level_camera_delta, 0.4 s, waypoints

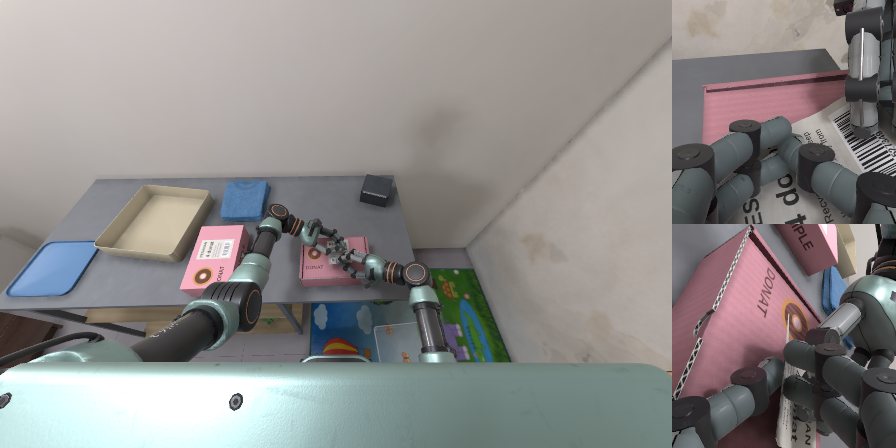R 27 664 315, -83 40 38, -18 -85 50, 0, tips 0 -7 146, 12 8 147, -12 6 146. L 19 674 379, 88 43 -19, -22 1 -98, 0, tips 0 5 145, 12 -4 147, -12 -3 146. Base. Head 0 55. Camera 771, 1 82 57, 100 -1 0

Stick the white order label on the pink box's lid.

R500500501t500505498i500497499m500496498 L499497486500500501500t500498499i500502499m500500500 B500500500
